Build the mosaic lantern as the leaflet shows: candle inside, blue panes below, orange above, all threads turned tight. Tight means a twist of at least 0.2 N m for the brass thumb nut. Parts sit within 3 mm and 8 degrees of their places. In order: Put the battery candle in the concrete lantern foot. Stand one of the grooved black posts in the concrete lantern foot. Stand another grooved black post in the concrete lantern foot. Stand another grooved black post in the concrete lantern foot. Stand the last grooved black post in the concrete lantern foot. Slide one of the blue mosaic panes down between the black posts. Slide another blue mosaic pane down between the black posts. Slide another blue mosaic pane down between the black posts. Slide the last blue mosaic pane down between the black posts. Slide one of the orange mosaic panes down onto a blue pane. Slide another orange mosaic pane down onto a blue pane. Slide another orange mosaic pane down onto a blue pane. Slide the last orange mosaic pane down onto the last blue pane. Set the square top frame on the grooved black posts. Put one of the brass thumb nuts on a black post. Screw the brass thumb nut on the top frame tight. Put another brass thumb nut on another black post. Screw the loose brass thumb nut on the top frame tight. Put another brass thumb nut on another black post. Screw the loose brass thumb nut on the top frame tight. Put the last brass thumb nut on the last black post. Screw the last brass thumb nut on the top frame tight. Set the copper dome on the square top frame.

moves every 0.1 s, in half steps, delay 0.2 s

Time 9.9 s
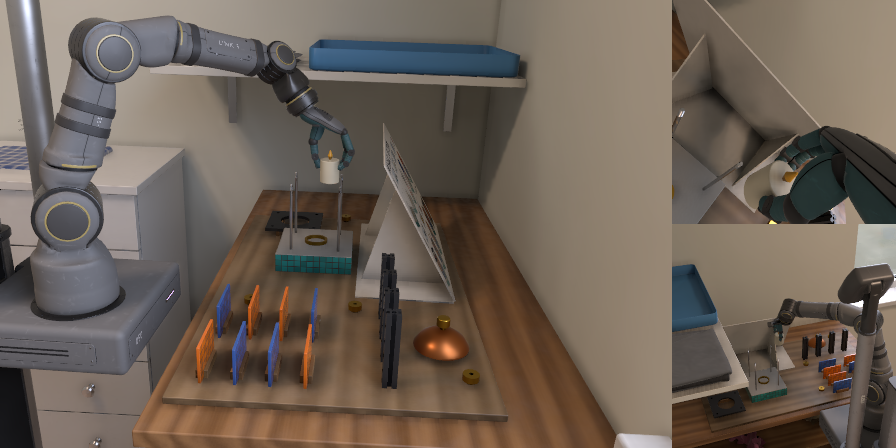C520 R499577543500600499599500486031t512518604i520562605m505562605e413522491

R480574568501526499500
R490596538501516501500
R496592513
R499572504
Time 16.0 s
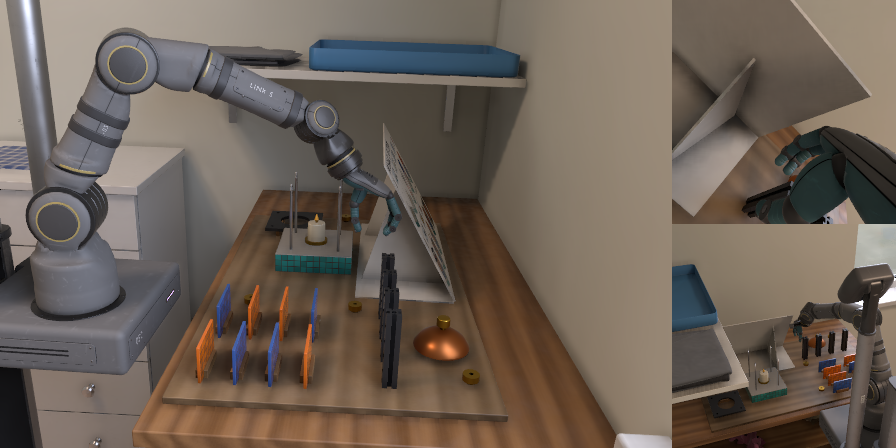C520 R522597506500600500600500490039t513514604i520565605m505565605e423525486

R516516467
hold
hold
hold
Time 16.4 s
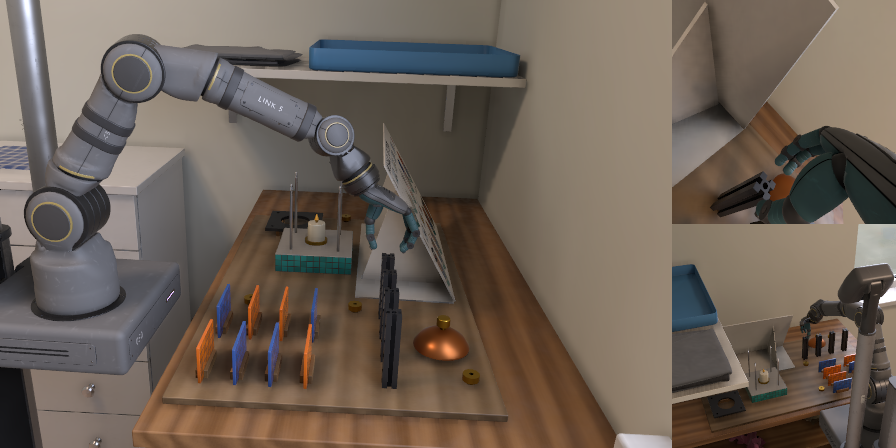C520 R527600495500600500600500495039t513514604i520565605m505565605e428527481

hold
hold
R500500500
hold
hold
R500500500
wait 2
R501522501
R501542501t500502500i500498500m500498500
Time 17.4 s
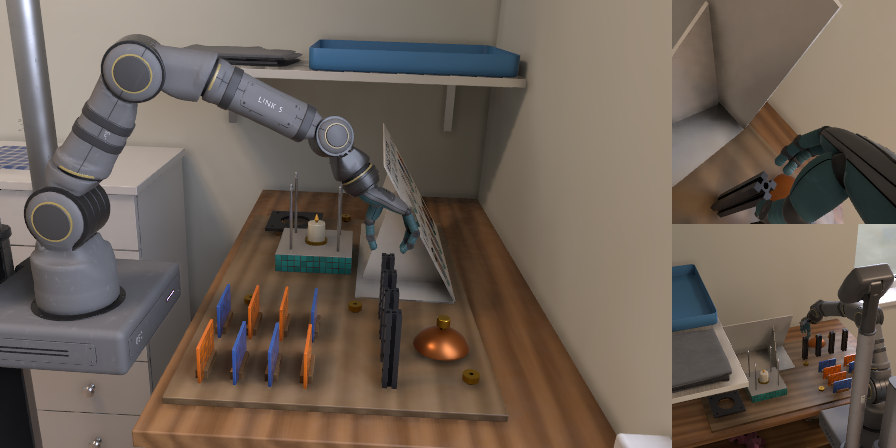C520 R527600496500600500600500495039t513514604i520565605m505565605e428527481

R501554501t500505500i500496500m500496500
R501548499
R501530499t500504500i500496500m500496500
Rt500504500i500496500m500496500
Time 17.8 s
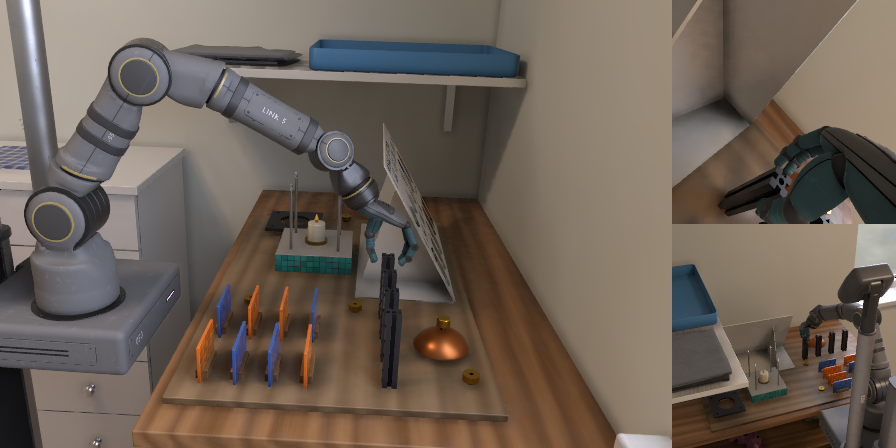C520 R527608496500600500600500495034t513516604i520562605m505562605e430529482

Ri500496500m500496500
Rt500503500i500496500m500496500
Rt500504500i500496500m500496500
Ri500496500m500496500
